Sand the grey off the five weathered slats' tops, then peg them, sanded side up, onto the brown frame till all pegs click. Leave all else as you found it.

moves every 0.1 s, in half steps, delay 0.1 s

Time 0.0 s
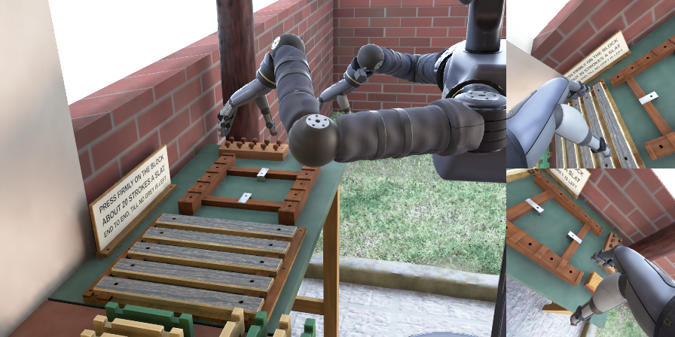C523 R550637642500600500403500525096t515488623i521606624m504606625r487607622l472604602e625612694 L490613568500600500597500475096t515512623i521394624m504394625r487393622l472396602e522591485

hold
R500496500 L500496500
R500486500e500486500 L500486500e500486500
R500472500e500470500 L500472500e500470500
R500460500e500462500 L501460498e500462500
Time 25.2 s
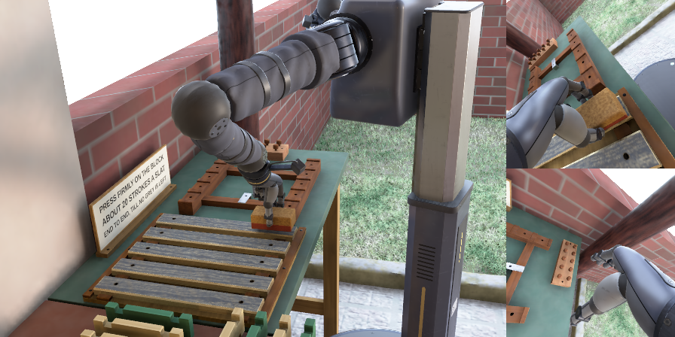C523 R526605671500600500417500555096t515488623i521606624m504606625r487607622l472604602e614579697 L502662551500600500470500404048t515485624i524422625m505422625r490457556l478458551e474568466

L500506500
L501506498
L500510500
L500514500
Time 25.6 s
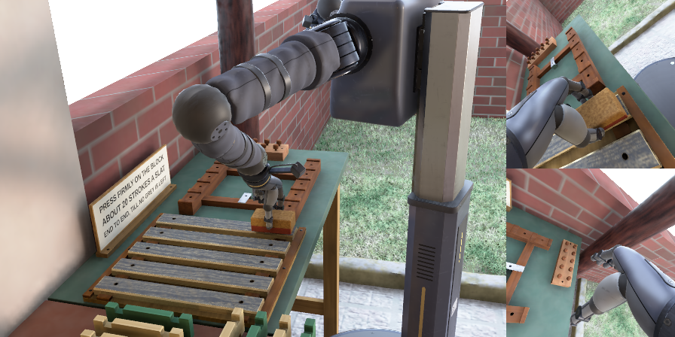C523 R526605671500600500417500555096t515488623i521606624m504606625r487607622l472604602e614580697 L502664551500600500470500404048t515485624i524422625m505422625r490457556l478458551e475570466

L500510500
hold
hold
hold
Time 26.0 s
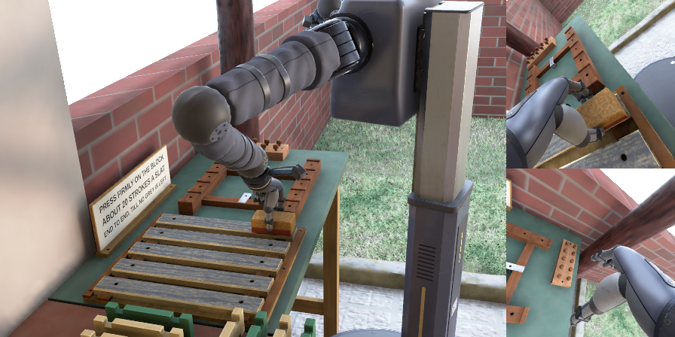C523 R527605671500600500417500555096t515488623i521606624m504606625r487607622l472604602e614579697 L502665551499600500471500404048t515485624i523423625m505423625r490457556l478458551e474571467

L528508492
L556510485
L567510479
L554510481
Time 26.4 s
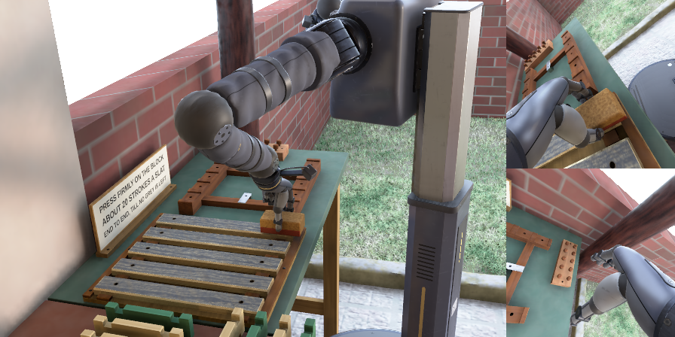C523 R526605672500600500417500555096t515488623i521606624m504606625r487607622l472604602e614580697 L510665550499600500470500405048t513485624i523423625m505423625r490457556l478458551e475572466

L487510499
L415510521
L379512532
L382512532t501456485m501522493
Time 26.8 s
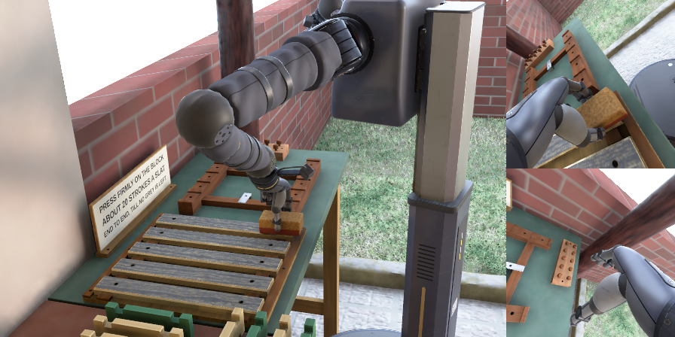C523 R527605671500600500417500555096t515488623i521606624m504606625r487607622l472604602e614580697 L504665552500600500470500404048t517485624i523422625m505423625r490457556l478458551e475572466

L390510529500500500500
L394512527
L394512527
L383512530e475506534
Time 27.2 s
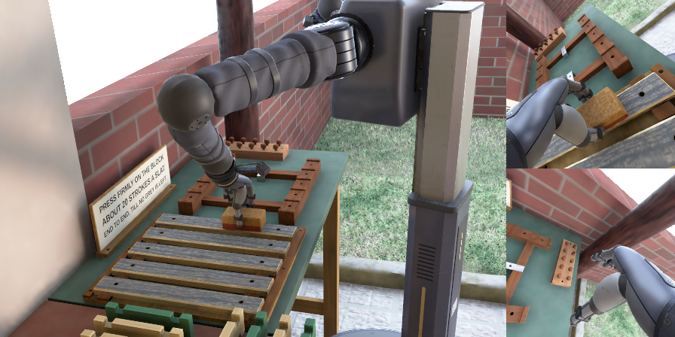C523 R527605671500600500417500555096t515488623i521606624m504606625r487607622l472604602e614580697 L481665559500600500470500404048t517485624i524422625m508423625r490457556l478458551e467567474

L359514539e481532534
L346514543
L339514545t503456485m498522493
L336516548
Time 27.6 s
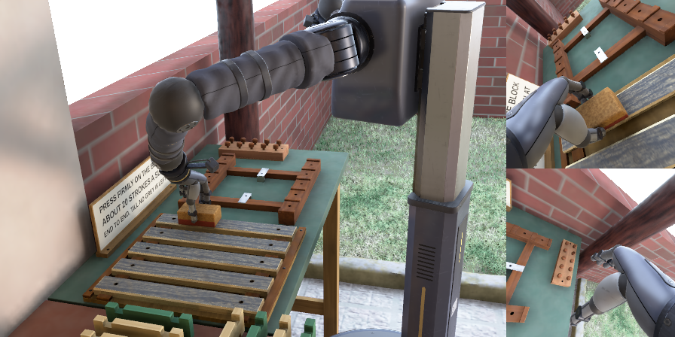C523 R527604671500600500417500555096t515488623i521606624m504606625r487607622l472604602e615579697 L451665567500600500470500404048t517485624i524423625m508423625r490457556l478458551e462571483

L387514534
L514514493e501498496
L613514458e523472440
L657512446e532472430
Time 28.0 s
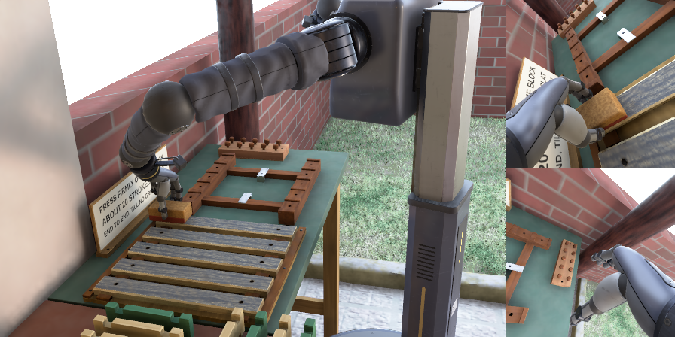C523 R526605672500600500417500555096t515488623i521606624m504606625r487607622l472604602e615579697 L440665572499600500471500404048t514485624i524423625m506423625r490457556l478458551e458574492

L659512445
L653512450
L643512455
L635512458e541518453
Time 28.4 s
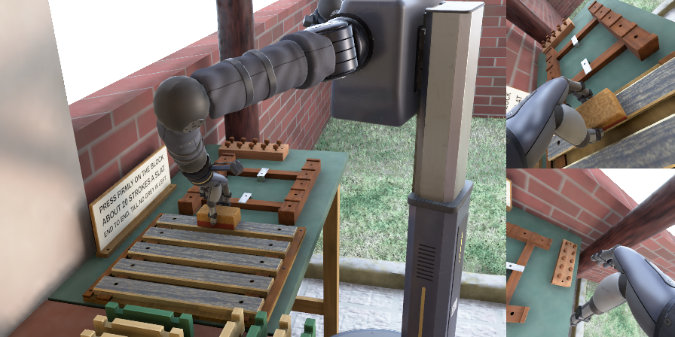C523 R527605671500600500417500555096t515488623i521606624m504606625r487607622l472604602e614580697 L472665561498600500470500404048t514485624i524423625m506423625r490457556l478458551e465569477

L630512457e544524453
L627510455
L626510456
L625510458
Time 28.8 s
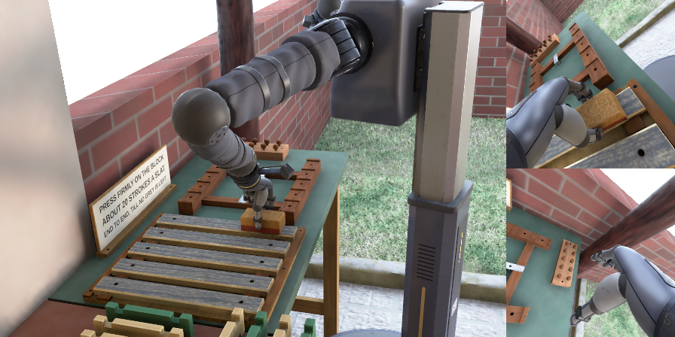C523 R527605671500600500417500555096t515488623i521606624m504606625r487607622l472604602e614579697 L500665553499600500470500405048t513485624i524423625m506422625r490457556l478458551e474572467

L586510472
L490510499
L411510523
L376512535
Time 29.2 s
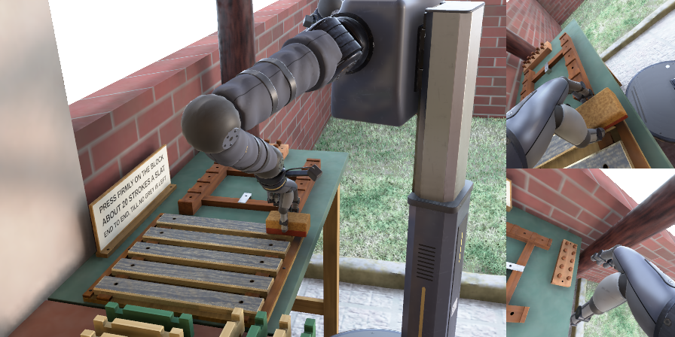C523 R527604671500600500417500555096t515488623i521606624m504606625r487607622l472604602e614579697 L508665550500600500470500405048t516486624i524423625m507423625r490457556l478458551e478574464

L372512537t501456485
L371512536
L369512534
L354512539e466514545
